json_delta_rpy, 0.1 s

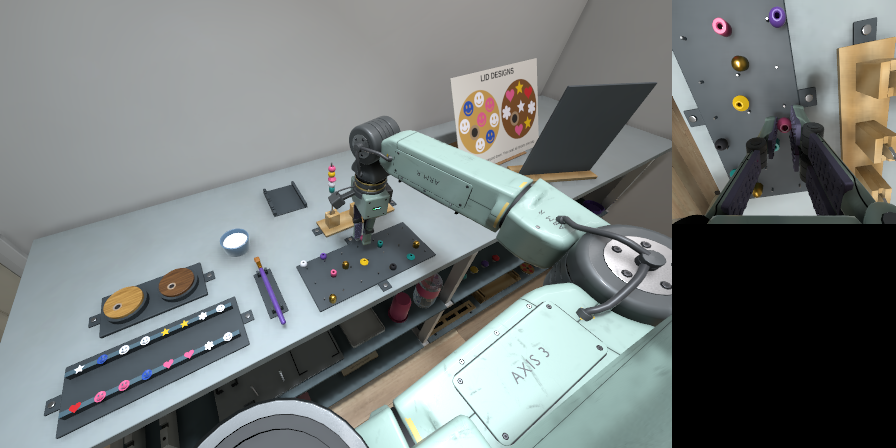R 591 -305 42, 0 0 -100, 98 -18 0, 14. Base. Head -28 45. Camera 228 -38 524, 63 -33 -71, -46 -89 0

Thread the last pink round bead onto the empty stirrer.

{"arm": {"position": {"x": 7.1, "y": -8.0, "z": 20.3}, "rotation": {"roll": 0.0, "pitch": -0.1, "yaw": -3.0}, "grip": 0.08}}
